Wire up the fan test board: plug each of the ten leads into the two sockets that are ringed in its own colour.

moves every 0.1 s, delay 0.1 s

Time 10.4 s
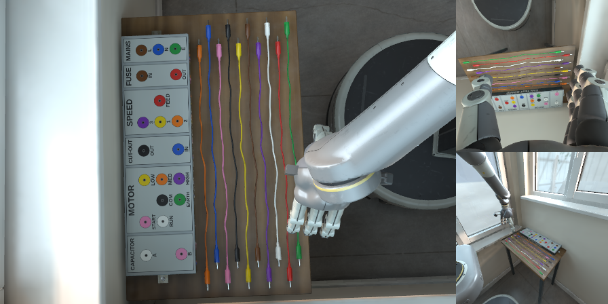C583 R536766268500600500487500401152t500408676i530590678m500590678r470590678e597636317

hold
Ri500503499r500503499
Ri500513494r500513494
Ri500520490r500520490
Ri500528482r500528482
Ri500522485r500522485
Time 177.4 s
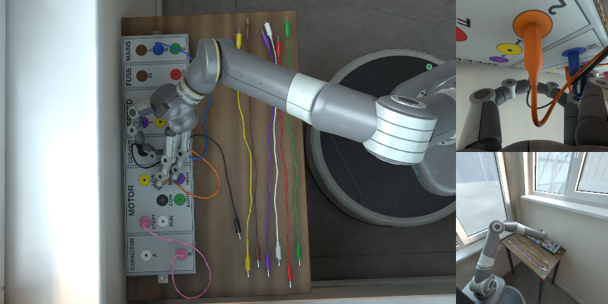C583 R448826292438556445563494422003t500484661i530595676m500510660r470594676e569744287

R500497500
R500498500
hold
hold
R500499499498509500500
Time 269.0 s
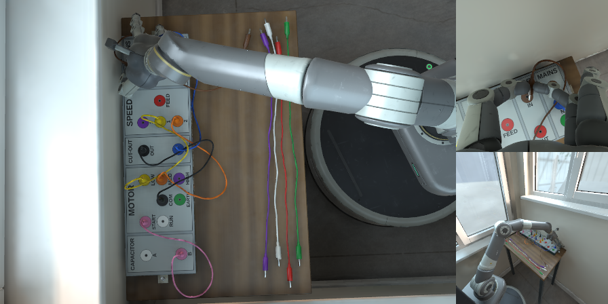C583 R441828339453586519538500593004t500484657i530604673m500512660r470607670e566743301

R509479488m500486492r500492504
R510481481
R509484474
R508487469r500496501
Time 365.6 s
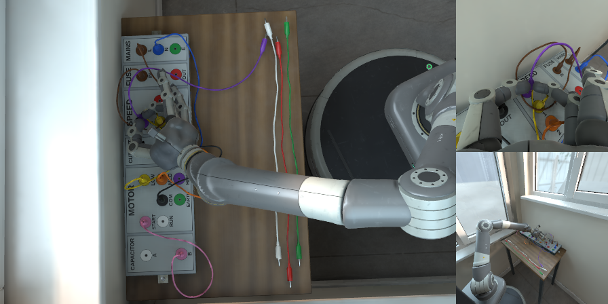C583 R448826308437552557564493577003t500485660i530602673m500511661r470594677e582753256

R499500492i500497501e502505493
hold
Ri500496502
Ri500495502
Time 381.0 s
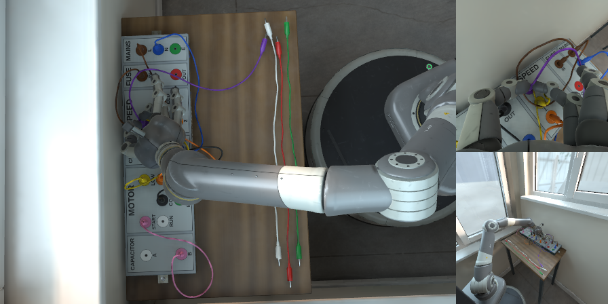C583 R446827308455571554564484575003t500484660i530594676m500510663r470597675e573753264

R500496502t500523484i500503499m500467472r500502499
R500497501t500510492i500512494m500484485r500514492
Rt500495497i500522488m500507495r500522487
Rt500488499i500521487m500515497r500522486
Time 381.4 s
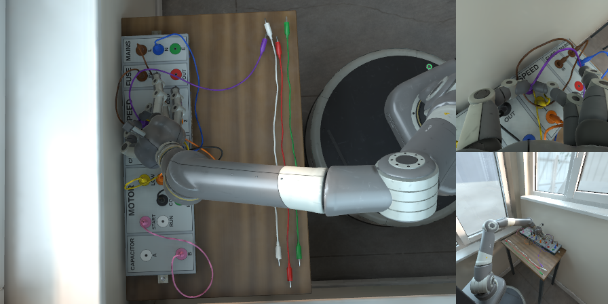C583 R446827308455571554565484575003t500484660i530601673m500510662r470602673e573753264

R500498500t500486500i500516489m500518498r500516489
Rt500490500i500512491m500513501r500510491
Rt500496500m500505501r500506495
Rm500500501
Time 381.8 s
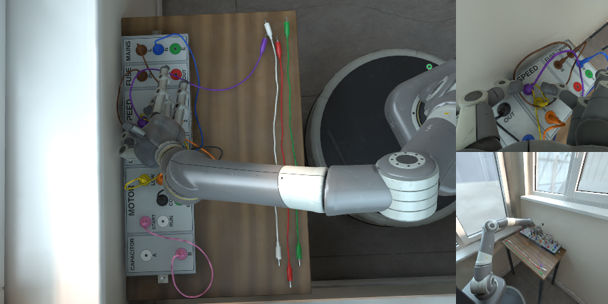C583 R446827308455571554565484575031t500472658i530622659m500526659r470622659e573753264

Rt500509500m500497501
R501501500500500501500t500508500m500490500
R501502499501500502500t500506500m500495500
R502504498502499503500m500495500
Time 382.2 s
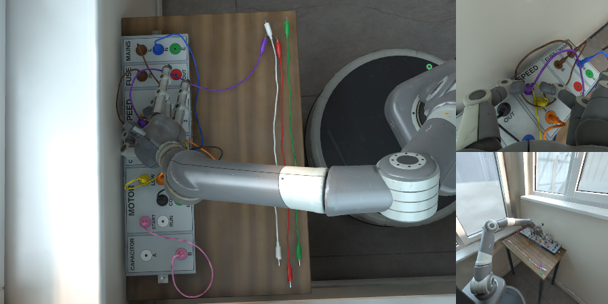C583 R446827308454570554565485575020t500478658i530625657m500521660r470625657e573753264

R503507497503498504500t500501500m500496500
R503506498t500502500
R502505499501500502500t500500499m500497499
R500505500t500506496i500497503m500489494r500497503
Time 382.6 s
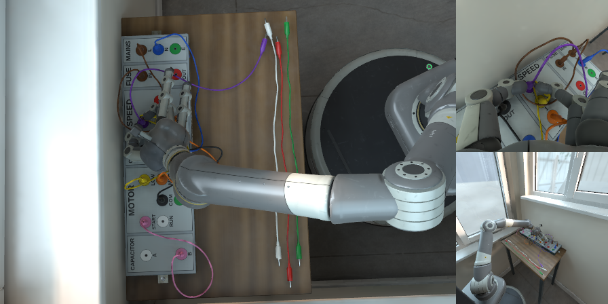C583 R447829307450566556564485575014t500480658i530625657m500517660r470625657e576754260

Rt500502498i500499501m500496498r500499500
Rt500506497i500497503m500491496r500497503
Rt500499501i500501499m500500502r500501499
Rt500505498i500499501m500491497r500497502
Rt500512494i500496503m500481489r500494505
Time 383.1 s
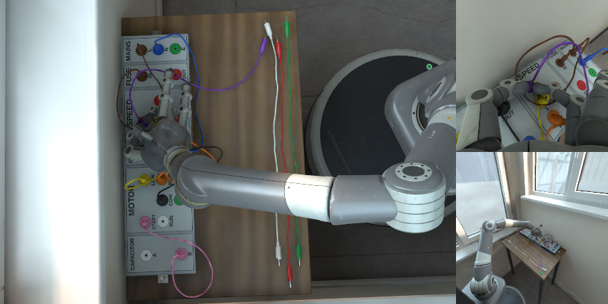C583 R447830307450566556564486575006t500483656i530623659m500512658r470623659e576754260

Rt500517490i500492506m500475483r500492506
Ri500492506m500474483r500492506
R500502500t500517490i500492506r500492506
Rt500517490i500492505m500473482r500492505
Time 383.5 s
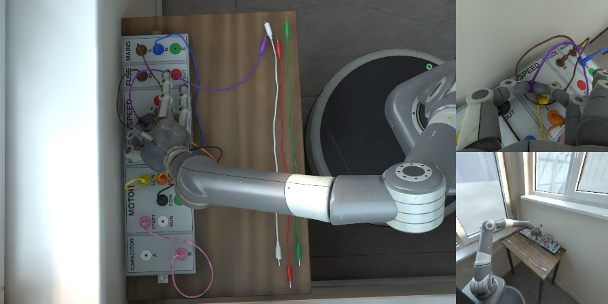C583 R447829307450566555564486575005t500484657i530616664m500512659r470615664e576754260

R500501500t500518489i500492505r500492505
R500499500i500492505m500472481r500492505
R500498500t500518489i500492505r500492505
R499496501t500519488i500492505r500492505
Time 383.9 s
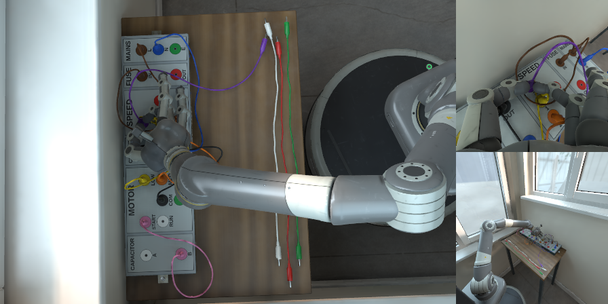C583 R448829307450566555564486575004t500484658i530606670m500512660r470605671e576754260

R499494501i500492504m500471480r500494503
R500493501
R500493501
R500494501t500519488i500497501m500469476r500497501
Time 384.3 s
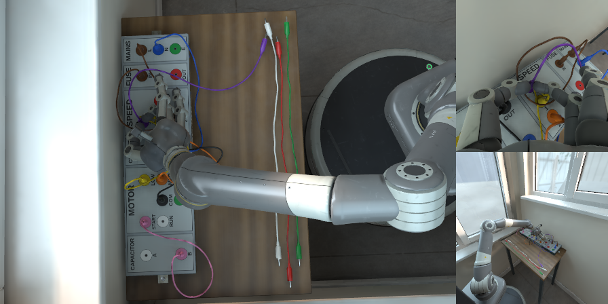C583 R447828307450566555564486575003t500485657i530598675m500512662r470598675e577753260

R500495501
R500494501
R500493501
R501496500t500519488m500467474
